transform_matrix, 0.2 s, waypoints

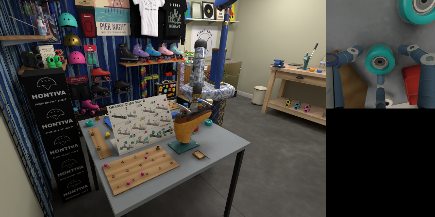R 277 324 789, 0 0 -100, 70 72 0, 76, tips 0 -46 147, 40 23 147, -40 23 147. Base. Camera 1003 1356 1424, -36 -84 -40, -92 40 0
matrix: -0.718 0.696 -0.002 0.277 0.696 0.718 -0.004 0.324 -0.001 -0.004 -1.000 0.789; gripper: 0.076; thumb: 0.000 -0.046 0.147; index: 0.040 0.023 0.147; middle: -0.040 0.023 0.147
base: 0.000 0.000 0.000

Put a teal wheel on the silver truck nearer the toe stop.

matrix: -0.718 0.696 -0.002 0.277 0.696 0.718 -0.002 0.324 0.000 -0.003 -1.000 0.787; thumb: 0.000 -0.045 0.147
